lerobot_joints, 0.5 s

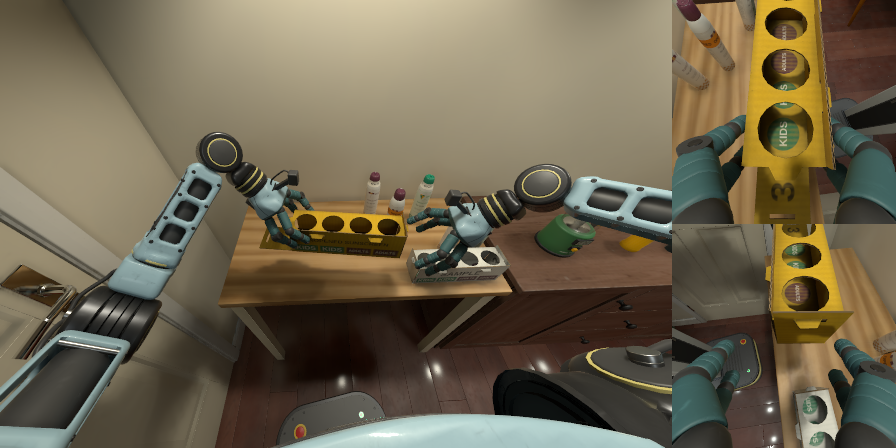R joints 33 105 -44 126 134 -51 24, 380 -263 220, 19 64 -74, 96 -29 0, 102, tips 19 -58 131, 19 60 131, -19 58 131, -19 -58 131. L joints 55 14 -39 85 78 -101 38, 482 -11 226, -17 -55 -82, -96 29 0, 67, tips 19 42 131, 19 -41 131, -19 -42 131, -19 42 131. Torso joints 719. Base. Head -12 48. Camera 129 -18 618, 65 -14 -74, -21 -98 0
{"right_j1.pos": 33.2, "right_j2.pos": 104.9, "right_j3.pos": -43.8, "right_j4.pos": 125.8, "right_j5.pos": 134.1, "right_j6.pos": -50.9, "right_j7.pos": 23.5, "right_grip.pos": 91, "right_thumb_x.pos": 18.6, "right_thumb_y.pos": -58.3, "right_thumb_z.pos": 130.9, "right_index_x.pos": 18.6, "right_index_y.pos": 59.8, "right_index_z.pos": 131.3, "right_middle_x.pos": -18.6, "right_middle_y.pos": 58.1, "right_middle_z.pos": 131.2, "right_ring_x.pos": -18.6, "right_ring_y.pos": -58.2, "right_ring_z.pos": 131.0, "left_j1.pos": 55.3, "left_j2.pos": 13.6, "left_j3.pos": -39.2, "left_j4.pos": 85.3, "left_j5.pos": 77.5, "left_j6.pos": -101.2, "left_j7.pos": 38.4, "left_grip.pos": 60, "left_thumb_x.pos": 18.6, "left_thumb_y.pos": 42.3, "left_thumb_z.pos": 131.0, "left_index_x.pos": 18.6, "left_index_y.pos": -41.2, "left_index_z.pos": 131.4, "left_middle_x.pos": -18.6, "left_middle_y.pos": -41.8, "left_middle_z.pos": 131.4, "left_ring_x.pos": -18.6, "left_ring_y.pos": 41.9, "left_ring_z.pos": 131.4, "t1.pos": 719.1, "forward.pos": 0.0, "left.pos": 0.0, "turn_left.pos": 0.0, "pan.pos": -12.0, "tilt.pos": 48.0}

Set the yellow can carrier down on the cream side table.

{"right_j1.pos": 30.9, "right_j2.pos": 98.6, "right_j3.pos": -36.9, "right_j4.pos": 121.8, "right_j5.pos": 126.0, "right_j6.pos": -56.6, "right_j7.pos": 31.3, "right_grip.pos": 91, "right_thumb_x.pos": 18.6, "right_thumb_y.pos": -58.6, "right_thumb_z.pos": 130.9, "right_index_x.pos": 18.6, "right_index_y.pos": 59.3, "right_index_z.pos": 131.1, "right_middle_x.pos": -18.6, "right_middle_y.pos": 58.5, "right_middle_z.pos": 131.2, "right_ring_x.pos": -18.6, "right_ring_y.pos": -58.8, "right_ring_z.pos": 131.1, "left_j1.pos": 55.3, "left_j2.pos": 13.6, "left_j3.pos": -39.2, "left_j4.pos": 85.3, "left_j5.pos": 77.6, "left_j6.pos": -101.3, "left_j7.pos": 38.4, "left_grip.pos": 47, "left_thumb_x.pos": 18.6, "left_thumb_y.pos": 25.7, "left_thumb_z.pos": 129.4, "left_index_x.pos": 18.6, "left_index_y.pos": -15.5, "left_index_z.pos": 127.5, "left_middle_x.pos": -18.6, "left_middle_y.pos": -15.2, "left_middle_z.pos": 127.4, "left_ring_x.pos": -18.6, "left_ring_y.pos": 15.3, "left_ring_z.pos": 127.4, "t1.pos": 719.2, "forward.pos": 0.0, "left.pos": 0.0, "turn_left.pos": 0.0, "pan.pos": -12.0, "tilt.pos": 48.0}
